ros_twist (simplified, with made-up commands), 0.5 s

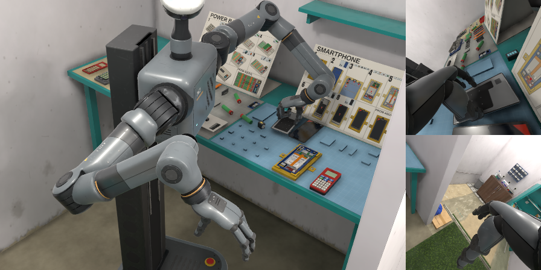R 351 -495 254, 0 0 -100, 100 0 0, 96, tips 17 -13 122, 29 106 123, 6 107 125, -18 107 121. L 366 411 29, -5 2 -100, 100 -6 -5, 35, tips 15 -11 124, 27 -80 125, 6 -45 64, -14 -43 57. Base. Camera 520 -1188 1026, -25 78 -57, 95 32 2

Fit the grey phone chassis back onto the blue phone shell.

right_twist: {linear: {x: 0.000, y: 0.000, z: 0.000}, angular: {x: 0.00, y: 0.00, z: 0.00}}
right_gripper: {position: 0.096}
right_thumb: {thumb_x: 0.000, thumb_y: 0.000, thumb_z: 0.000}
right_index: {index_x: 0.000, index_y: 0.000, index_z: 0.000}
right_middle: {middle_x: 0.000, middle_y: 0.000, middle_z: 0.000}
right_ring: {ring_x: 0.000, ring_y: 0.000, ring_z: 0.000}
left_twist: {linear: {x: -0.001, y: 0.000, z: 0.035}, angular: {x: 0.00, y: 0.00, z: 0.00}}
left_gripper: {position: 0.020}
left_thumb: {thumb_x: 0.001, thumb_y: 0.004, thumb_z: 0.000}
left_index: {index_x: 0.000, index_y: -0.004, index_z: 0.000}
left_middle: {middle_x: 0.000, middle_y: 0.000, middle_z: 0.000}
left_ring: {ring_x: 0.000, ring_y: 0.000, ring_z: 0.000}
cmd_vel: {linear: {x: 0.000, y: 0.000}, angular: {z: 0.000}}
